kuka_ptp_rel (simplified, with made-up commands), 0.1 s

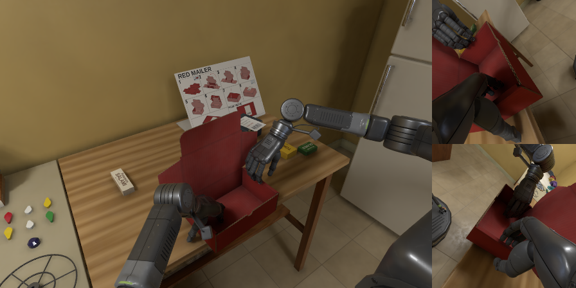R joints 63 36 -64 78 100 -74 -64, 488 -131 929, 1 2 -100, -10 99 2, 35, tips 15 22 124, 21 73 125, 4 70 122, -13 73 122, -27 75 109. L joints 44 34 -54 93 69 -65 -43, 466 104 858, 14 8 -99, -14 99 6, 96, tips 15 9 124, 20 -104 125, 3 -106 124, -13 -96 121, -28 -96 106. Torso joints 351. Base. Camera 31 328 1496, 70 -43 -57, -53 -85 -2

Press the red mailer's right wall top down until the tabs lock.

R: PTP_REL {A1 0.02, A2 -0.04, A3 0.00, A4 -0.08, A5 0.01, A6 -0.03, A7 -0.03}
R: GRIP(37.6)
R: SET_middle({middle_x -0.3, middle_y 2.1, middle_z 1.5})
L: PTP_REL {A1 0.02, A2 -0.02, A3 0.00, A4 -0.06, A5 0.03, A6 -0.01, A7 -0.03}
L: GRIP(84.1)
